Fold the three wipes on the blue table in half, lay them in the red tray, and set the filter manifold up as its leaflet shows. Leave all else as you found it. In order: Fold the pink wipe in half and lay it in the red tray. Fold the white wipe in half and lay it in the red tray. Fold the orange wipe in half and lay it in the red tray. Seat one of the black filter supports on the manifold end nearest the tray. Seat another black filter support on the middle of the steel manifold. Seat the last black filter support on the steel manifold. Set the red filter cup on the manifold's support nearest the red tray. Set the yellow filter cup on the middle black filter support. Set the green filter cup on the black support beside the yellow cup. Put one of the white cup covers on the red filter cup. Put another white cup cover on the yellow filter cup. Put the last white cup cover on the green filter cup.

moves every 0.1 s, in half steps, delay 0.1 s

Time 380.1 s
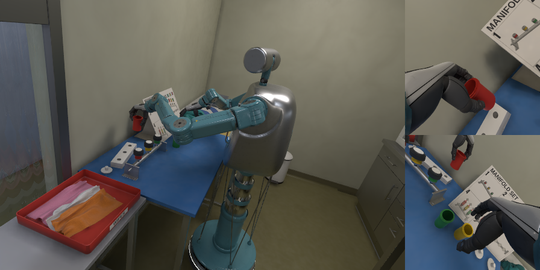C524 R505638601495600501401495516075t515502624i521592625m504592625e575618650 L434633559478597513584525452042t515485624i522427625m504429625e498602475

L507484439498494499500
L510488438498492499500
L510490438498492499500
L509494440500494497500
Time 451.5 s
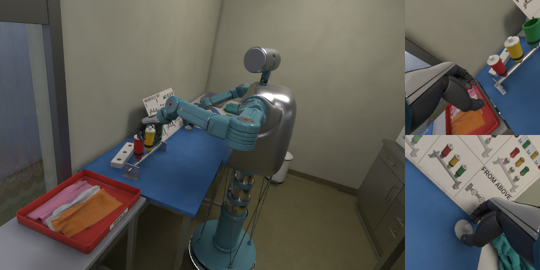C524 R508673666498600500404498529042t515518624i521575625m504575625e596591671 L464616475494600503591507460040t515481624i521426626m504426626e543567414

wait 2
Rt500505500i500496500m500496500
hold
Ri500496500m500496500
Rt500504500i500496500m500496500
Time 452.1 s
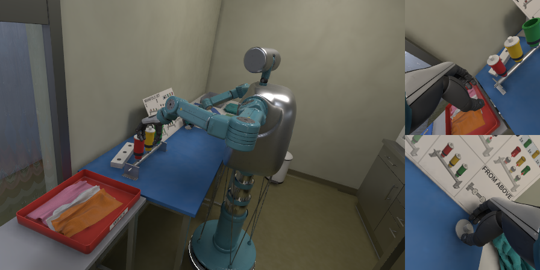C524 R508673666498600500404498529035t515522624i521572625m504571625e596591671 L464616475494600503591507459040t515481624i521426626m504426626e543567414

Rt500504500i500496500m500496500
Ri500496500m500496500
Rt500504500i500496500m500496500
Rt500504500i500496500m500496500
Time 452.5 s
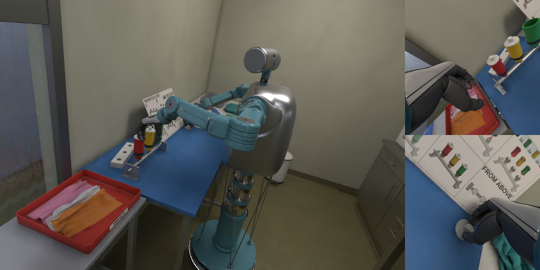C524 R508673666498600500404498529026t515526624i521568625m504567625e596591671 L464616475494600503591507459040t515481624i521426626m504426626e543567414

Rt500504500i500496500m500496500
Rt500504500i500496500m500496500
Rt500504500i500496500m500496500
Rt500504500i500496500m500496500
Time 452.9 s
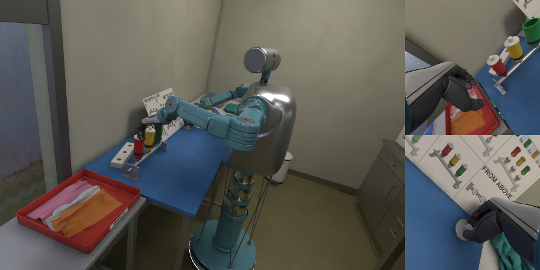C524 R508673666498600500404498529016t515531624i521562625m504561625e596591671 L464616475494600503591507459040t515481624i521426626m504426626e543567414

Rt500504500i500496500m500496500
Rt500504500i500496500m500496500
Rt500499500i500501500m500496500
Rm500495500
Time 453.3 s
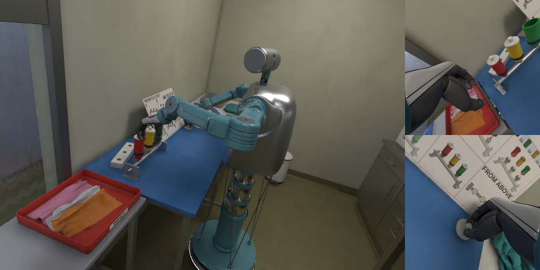C524 R508673666498600500404498529011t515533625i521560626m504557625e596591671 L464616475494600503591507460040t515481624i521426626m504426626e543567414

Rm500495500
Rm500495500
Rt500507498i500496499m500500499
Rt501511497i500493498m500500498
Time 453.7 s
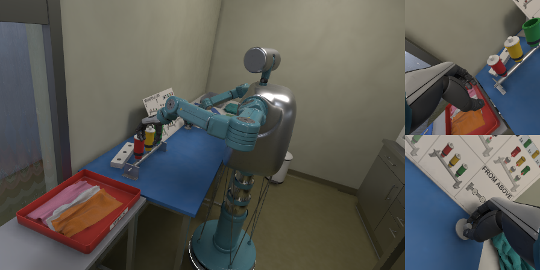C524 R508673666498600500404498529010t515532625i521561625m504552625e596591671 L464616475494600503591507459040t515481624i521426626m504426626e543567414

Rt501509498i500494499m500501499
Rt501506499
hold
Rt501506498i499494498
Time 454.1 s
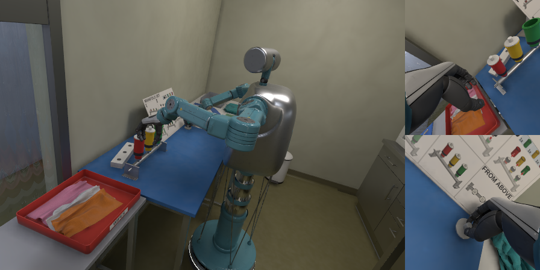C524 R508673666498600500404498529007t515535624i521561626m504553624e596591671 L464616475494600503591507459040t515481624i521426626m504426626e543567414

Rt501508498i499493498m500499500
hold
Rt502508498
Rt502509497i500492497m500499499
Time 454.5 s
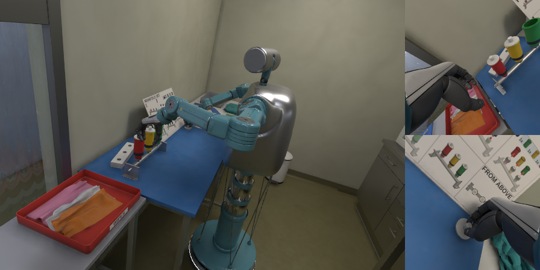C524 R508673666498600500404498529006t514535624i521560626m504552624e596591671 L464616475494600503591507460040t515481624i521426626m504426626e543567414

Rt502511497i500491497m500498499
hold
hold
Ri499490497
